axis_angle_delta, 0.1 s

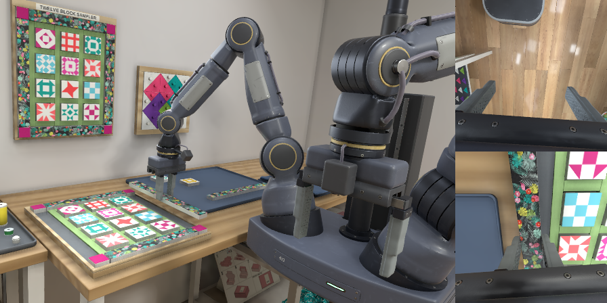R 219 -495 67, 0 -3 -100, 99 10 -1, 31. L 415 163 229, 0 0 -100, 0 100 0, 110. Base. Camera 829 351 421, -70 -69 -19, -71 70 9

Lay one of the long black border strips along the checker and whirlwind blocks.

right position: 1.7 0.0 -0.6; rotation: -0.03 -0.10 -0.99 4.0; gripper: 2.4
left position: 0.0 0.0 0.0
base: 0.0 0.0 0.0
